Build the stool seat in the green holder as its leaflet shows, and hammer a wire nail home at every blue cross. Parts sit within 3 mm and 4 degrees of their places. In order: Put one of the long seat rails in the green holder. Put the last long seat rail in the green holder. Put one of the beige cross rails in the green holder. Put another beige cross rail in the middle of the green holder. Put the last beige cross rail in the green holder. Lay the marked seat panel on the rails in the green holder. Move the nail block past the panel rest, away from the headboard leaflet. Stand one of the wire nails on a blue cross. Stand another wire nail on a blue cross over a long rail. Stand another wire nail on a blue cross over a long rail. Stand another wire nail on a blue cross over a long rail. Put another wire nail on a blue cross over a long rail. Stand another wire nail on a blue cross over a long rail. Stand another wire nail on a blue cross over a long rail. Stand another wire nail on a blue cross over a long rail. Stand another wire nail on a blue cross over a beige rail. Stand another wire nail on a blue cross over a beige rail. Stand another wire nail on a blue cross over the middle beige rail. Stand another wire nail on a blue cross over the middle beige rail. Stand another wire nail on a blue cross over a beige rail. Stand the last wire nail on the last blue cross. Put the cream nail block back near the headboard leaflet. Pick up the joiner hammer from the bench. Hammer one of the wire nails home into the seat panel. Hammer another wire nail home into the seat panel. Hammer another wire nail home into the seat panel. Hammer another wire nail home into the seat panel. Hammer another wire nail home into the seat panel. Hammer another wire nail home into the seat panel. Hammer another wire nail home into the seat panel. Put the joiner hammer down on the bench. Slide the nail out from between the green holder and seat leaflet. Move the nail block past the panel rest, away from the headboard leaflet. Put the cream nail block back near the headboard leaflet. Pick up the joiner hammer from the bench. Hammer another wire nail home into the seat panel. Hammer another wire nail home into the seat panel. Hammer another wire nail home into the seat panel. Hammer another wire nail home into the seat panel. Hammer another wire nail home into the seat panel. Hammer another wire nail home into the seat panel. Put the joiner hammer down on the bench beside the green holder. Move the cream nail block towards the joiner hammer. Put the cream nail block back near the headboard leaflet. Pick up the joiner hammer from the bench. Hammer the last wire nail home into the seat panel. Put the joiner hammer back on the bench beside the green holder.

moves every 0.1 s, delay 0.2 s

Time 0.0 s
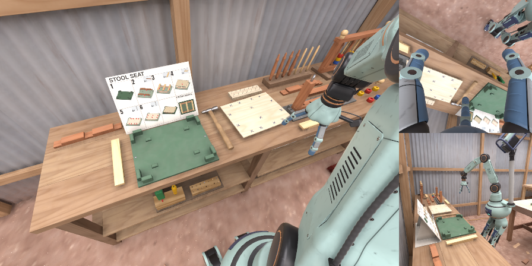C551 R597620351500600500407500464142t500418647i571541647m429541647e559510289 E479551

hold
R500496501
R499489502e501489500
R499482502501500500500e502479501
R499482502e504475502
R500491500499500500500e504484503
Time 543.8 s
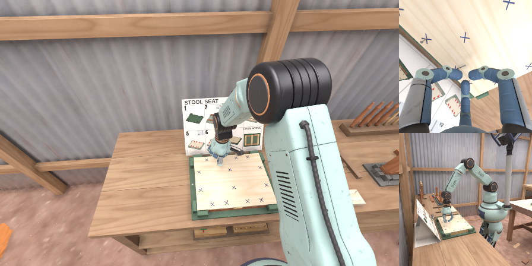C548 R522671367500600501412500452014t500485632i513508632m487507633e536540315 E495548

hold
hold
hold
hold
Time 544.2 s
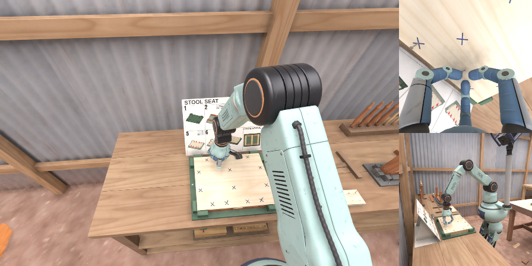C548 R522676366500600500410500457014t500485632i513508632m487507633e535543317 E495548

R500501500
R500504500
R500505500
R501505501
R501506501
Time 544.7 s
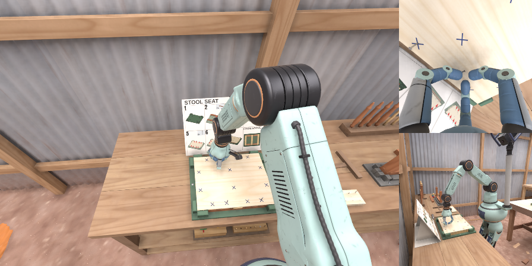C548 R522677366500600500410500457014t500485632i513508632m487507633e535544317 E495548

R500506501
R500506501
R500505500
R500505500
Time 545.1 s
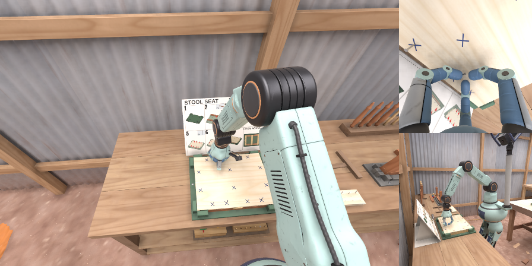C548 R522680367500600500410500457014t500485632i513508632m487507633e535546318 E495548

R500504500
R500504500
R500504500
R500504500
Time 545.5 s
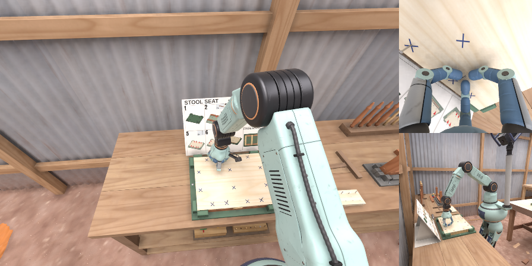C548 R522682367500600500410500457014t500485632i513508632m487507633e535547319 E495548

R500500500
hold
hold
hold
hold
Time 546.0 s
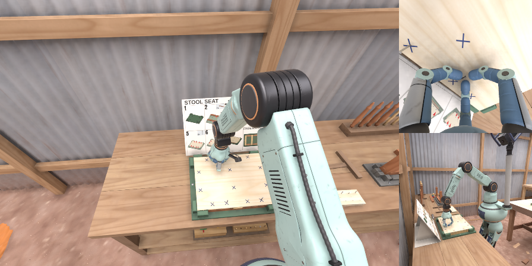C548 R522682367500600500410500457014t500485632i513508632m487507633e535548320 E495548

hold
Rt500505500i496497500m504498500
hold
Ri496497500m504498500
Rt500504500i496497500m504498500
Rt500504500i496498500m504498500
Rt500504500i496498500m504498500
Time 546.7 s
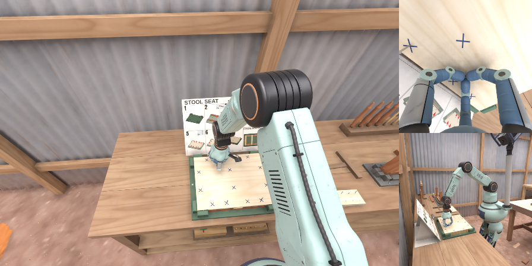C548 R522682367500600500410500457005t500490632i509505633m491505632e535548320 E495548

R500501500t500501500i499500500m501500500
Rt500502498i496498497m503498497
Rt500503497i495497496m505497496
hold
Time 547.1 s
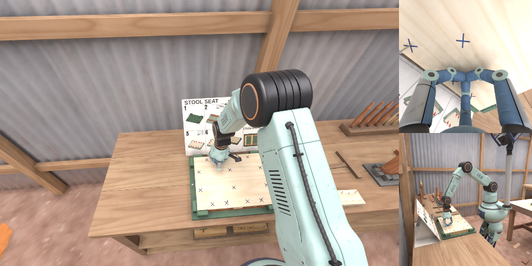C548 R522682367500600500410500457000t500492633i507504633m493504633e535547320 E495548

hold
hold
R500496500
R500493500
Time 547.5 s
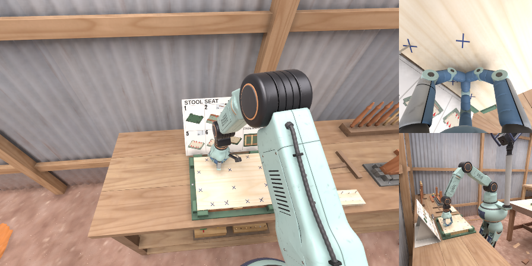C548 R522682367500600500410500457000t500493632i506503632m494504632e535548320 E495548

R500490500t500502499i497499498m502498498
R500487500
R500484500
R500484500
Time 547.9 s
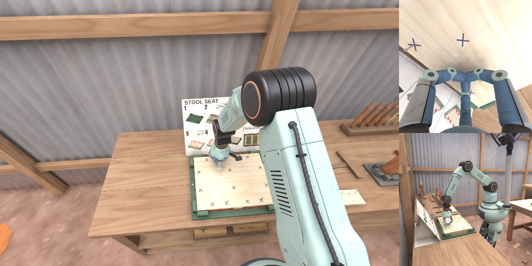C548 R522679367500600500410500457000t500493632i506503632m494504632e535546318 E495548

R500490500
R500497500
hold
hold
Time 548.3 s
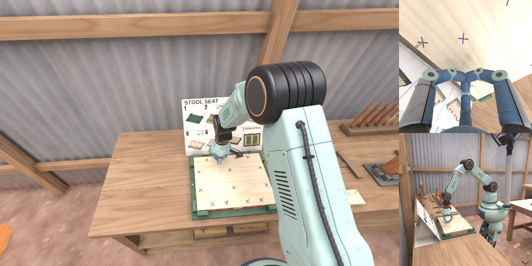C548 R522674367500600500410500457000t500493632i506503632m494504632e536542316 E495548

hold
R500489500
R500476500
R500462500
R502455499500502500500
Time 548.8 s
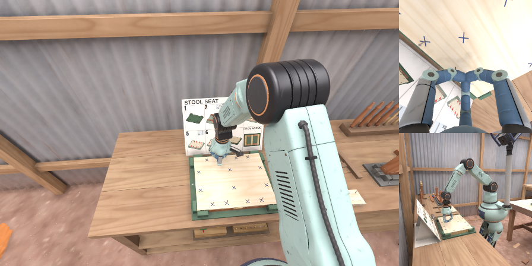C548 R522670367500600500410500457000t500493632i506503632m494504632e536541315 E495548

R514463493500509499500
R527477487499517499500i496498498m503498498
R534490483499522500500i496498497m504497497
R537497482500524500500m503498498
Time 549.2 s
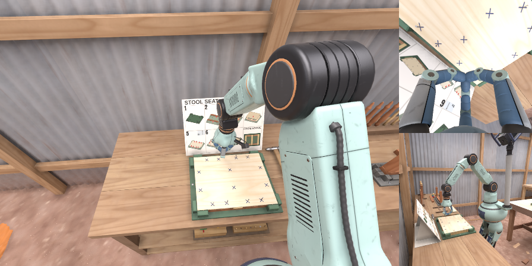C548 R526654365500600500406500465000t500493632i506503632m494504632e539530306 E495548

R538500481500525500500i497498498
R538500481500525500500
R538500481499524499500
R538500481499524499500
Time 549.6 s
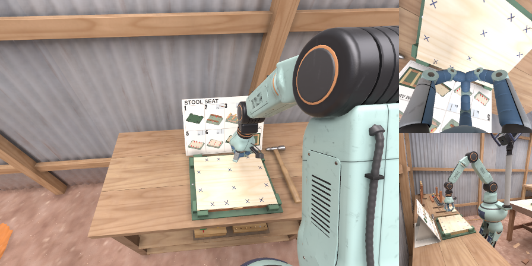C548 R542652357499600500400499502000t500493632i506503633m494504632e547524301 E495548

R538500482500524499500
R538500481500525499500
R538500481500525500500
R538500481500524500500
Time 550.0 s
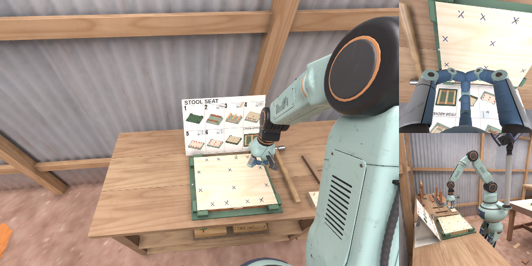C548 R559652349500600500407500538000t500493632i506503633m494504632e554521297 E495548

R538500481499524499500
R538499482499525499500
R538500482499525499500
R538500481500524499500
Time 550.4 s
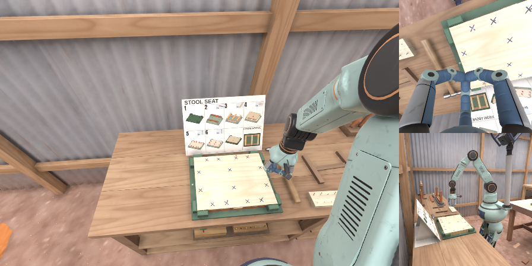C548 R576652341500600500428500569000t500493632i506503633m494504632e562519293 E495548

R538500481500524499500
R537500481500524500500
R537500481499524500500
R538500481499525499500
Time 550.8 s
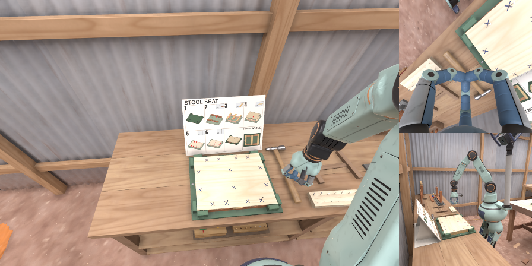C548 R591652334500600500454500589000t500493632i506503633m494504632e569518289 E495548

R538501482499525499500
R537504482500524499500
R532515484500520499500
R524526488500515499500
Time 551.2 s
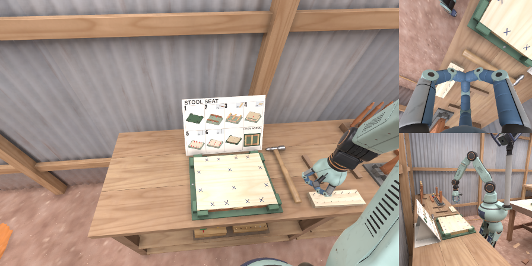C548 R610652325499600499495501600000t500493632i506503633m494504632e577518286 E495548

R513528494500508500500m503497498
R504523498500503500500i496498497m503497497
R500512500m503498498
R500503500500500499500t500502499i497499498m502498498
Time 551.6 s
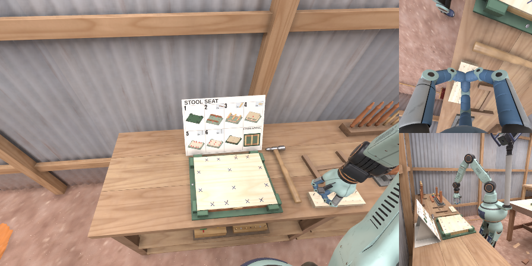C548 R619663320499600500514500599000t500493632i506503633m494503632e587524289 E495548

hold
hold
hold
B500497500
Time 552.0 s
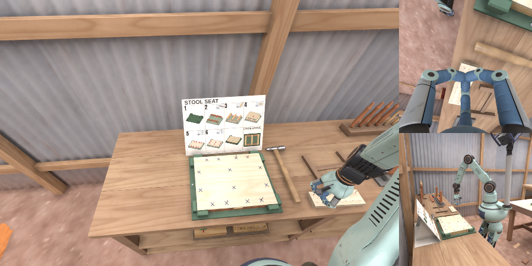C548 R619665320500600500515500599000t500493632i506503633m494503632e589526291 E495548

Ri497498497 B500493500
B500488500
Rm503498497 B500483500
B500478500
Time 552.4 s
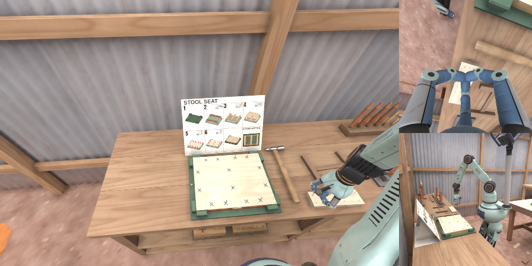C548 R619664320500600500514500599000t500493632i506503633m494503632e588526291 E495548

Ri496498497 B500475500
B500472501
Rm503497497 B500469501
B500466500
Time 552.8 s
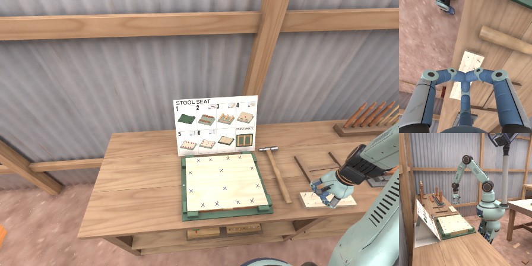C548 R619665320500600500514500599000t500493632i506503632m494504632e587526291 E495548

B500464500
B500463500
Rm504497497 B500463500
B500465501
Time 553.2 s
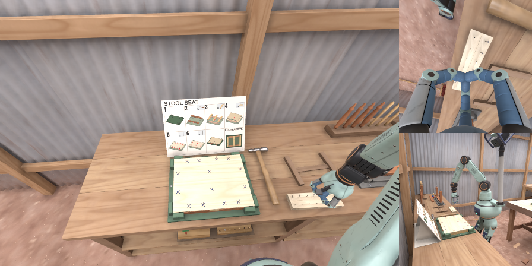C548 R619665320500600500514500599000t500493632i506503632m494503632e586526291 E495548

Rt500503499 B500466501
R499500500 B500467500
B499469500
B499473500
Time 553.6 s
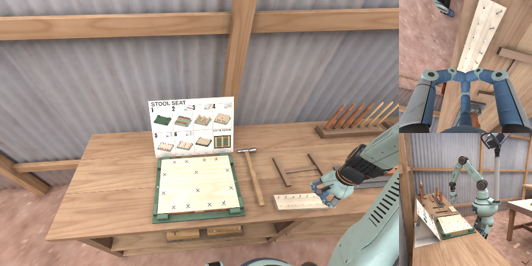C548 R619665320500600500514500599000t500493632i506503632m494503632e588526291 E495548

B500477500
B500480500
B500485500
B500489500
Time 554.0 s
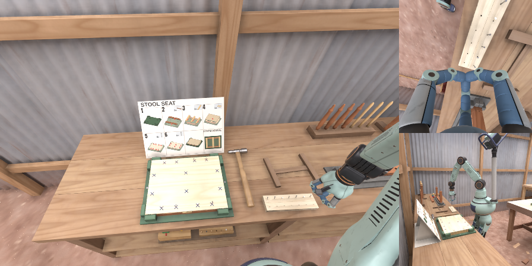C548 R619665320500600500514500599000t500493632i506503633m494504632e587526291 E495548

hold
hold
hold
hold
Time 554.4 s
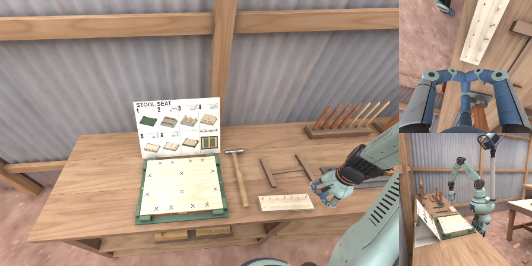C548 R618665320500600500514500599000t500493632i506503633m494504632e588526291 E495548

hold
hold
hold
hold
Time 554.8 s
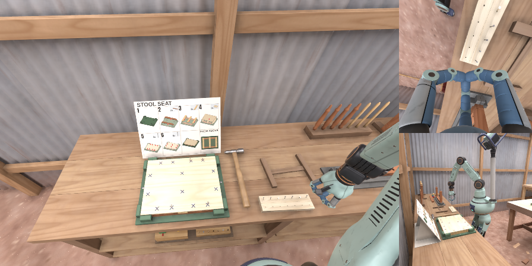C548 R619665320500600500514500599000t500493632i506503633m494504632e588526291 E495548

R500501500502500503500
R500502499505500506500
R501503499508500509500
R501503499510500512500
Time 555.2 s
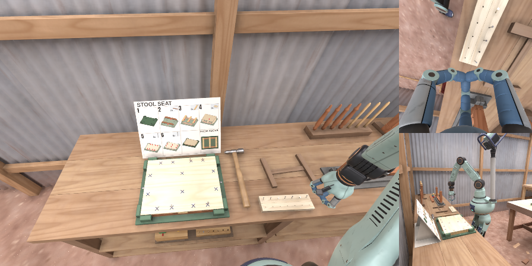C548 R619665320497600502514499599000t500493632i506503633m494504632e589526291 E495548

R501503500512500513500
R501504500512500513500
R501504500512500514500
R501504499512500514500
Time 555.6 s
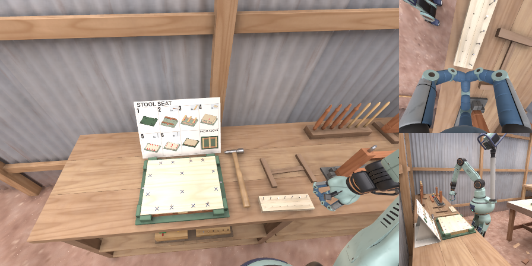C548 R618666320480597516516487598000t500493632i506503633m494504632e596528288 E495548

R501504499512500514500
R501505499513500514500
R501505499513500514500
R500505500512500514500
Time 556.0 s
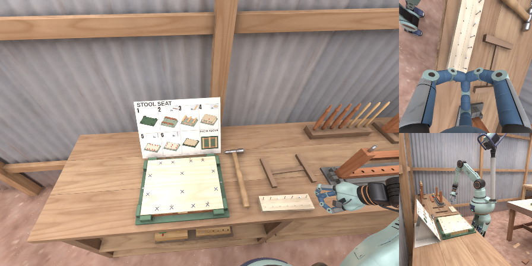C548 R618668321460586532520474594000t500493632i506503633m494504632e608534285 E495548

R500505500512500513500
R501505499512500513500
R501505499512501514500
R500505499512500514500
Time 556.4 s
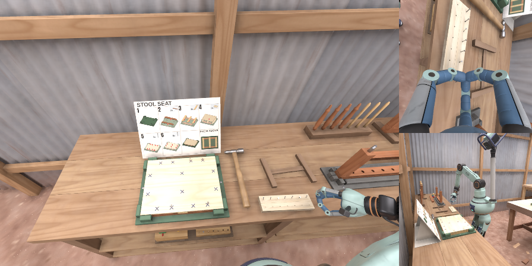C548 R618670321444569546527462589000t500493632i506503633m494504632e619545282 E495548

R500505499512500514500
R500506500512500514500
R500506500512500514500
R499506499512500514500
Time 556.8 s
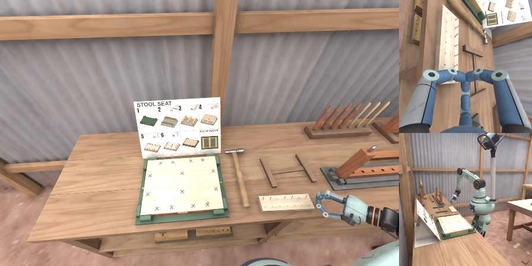C548 R617671321432546557536454581000t500493632i506503633m494504632e629559279 E495548

R499506499512501513500
R500506500511501513500
R500505501510500512500
R499506500508500510500
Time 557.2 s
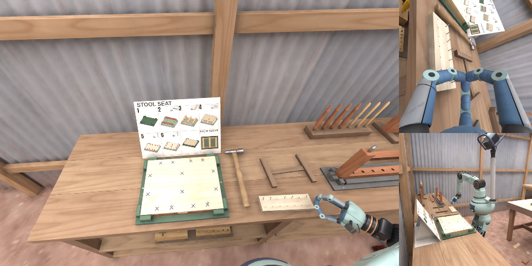C548 R617673321425524562545449573000t500493632i506503633m494504632e636575277 E495548

R499509500505501506500
R500512500
R500513500501500501500
R500512500
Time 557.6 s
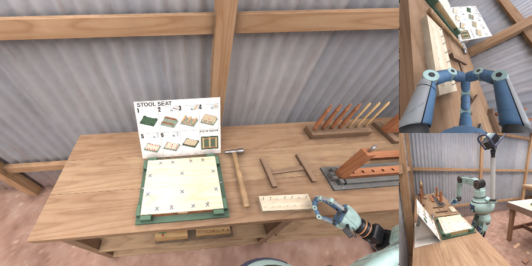C548 R617676321423505564553448567000t500493632i506503633m494504632e639589277 E495548

R500507500
R500503500
hold
hold
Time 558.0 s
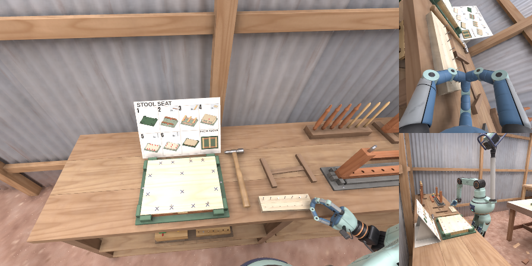C548 R617680321423504564553448567000t500493632i506503633m494504632e639594277 E495548

hold
R499502500
R498503501
R498504501
R499503500
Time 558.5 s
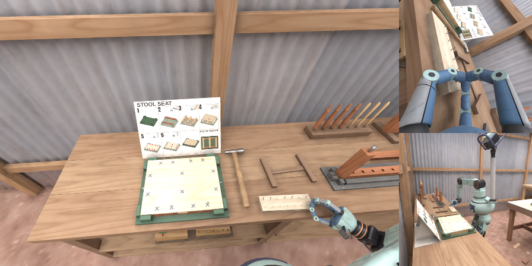C548 R617680321423504564553448567000t500493632i506503633m494504632e639594277 E495548

hold
R500501500
hold
hold
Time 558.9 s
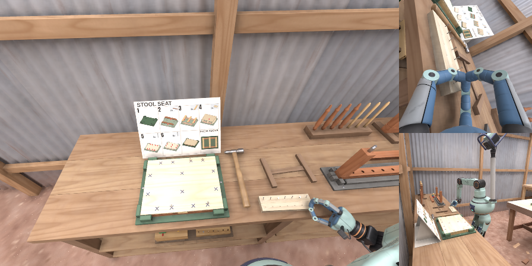C548 R616681321423504564553448567000t500494632i506504633m494504632e639595277 E495548

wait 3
R500500500
R500498500
R500498499
R501499497
R501500497
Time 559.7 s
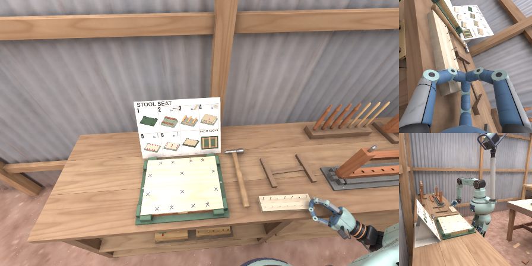C548 R616681321423504564553448567000t500494632i506504633m494504632e639595277 E495548

R501500498
R500501499
hold
R500501500
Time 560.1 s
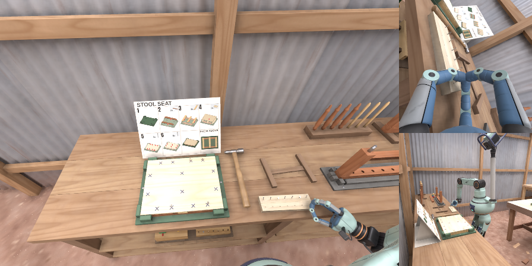C548 R617681320423504564553448567000t500494632i506504633m494504632e639595276 E495548

R500501500
R500501500
R500501500
hold
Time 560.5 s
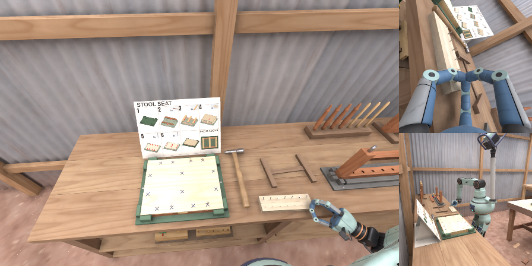C548 R617681320423504564553448567000t500494632i506504633m494504632e639595276 E495548

hold
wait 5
R500501500
R500502500
hold
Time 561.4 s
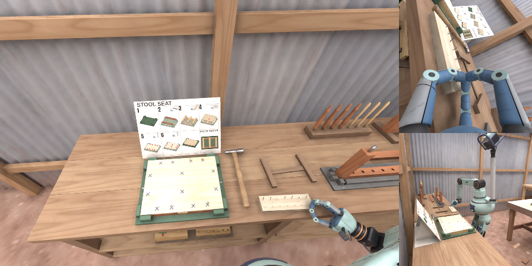C548 R617681320423504564553448567000t500494632i506504633m494504632e640595276 E495548

R500501500
R500502500
hold
R500501500
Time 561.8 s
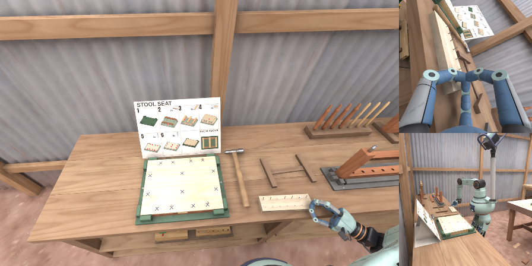C548 R617682320423504564553448567000t500494632i506504633m494504632e640596276 E495548

hold
hold
hold
hold
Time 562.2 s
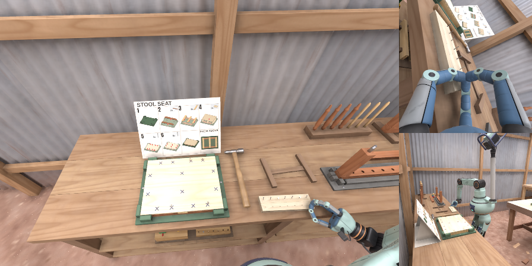C548 R616682320423504564553448567000t500494632i506504633m494504632e640597276 E495548

Rt500501499i498499498m502498498
Rt500501500i499500500m501500500
Rt500498500i502501500m498501500
Rt500495500i504502500m496502500
Rt500492500i507504500m493504500
hold
